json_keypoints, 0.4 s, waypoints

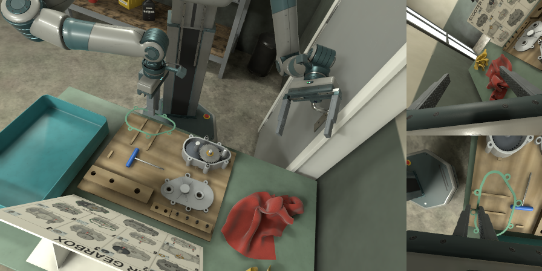R 455 -141 97, 1 0 -100, 93 -36 1, 20. L 643 288 269, 88 -32 -36, -48 -55 -68, 128. Base. Camera 1041 -103 757, -58 17 -79, 4 98 18
{"right": {"points": [454.6, -141.2, 216.8, 436.7, -134.0, 96.7, 473.9, -148.3, 96.9]}, "left": {"points": [537.4, 325.5, 311.8, 607.2, 246.7, 218.0, 678.1, 328.3, 319.0]}, "base": [0.0, 0.0, 0.000]}

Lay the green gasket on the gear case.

{"right": {"points": [514.7, 10.3, 232.4, 496.7, 17.2, 112.4, 533.5, 3.0, 112.5]}, "left": {"points": [537.8, 326.5, 311.3, 607.5, 247.7, 217.4, 678.6, 329.3, 318.4]}, "base": [0.2, 0.0, 0.000]}
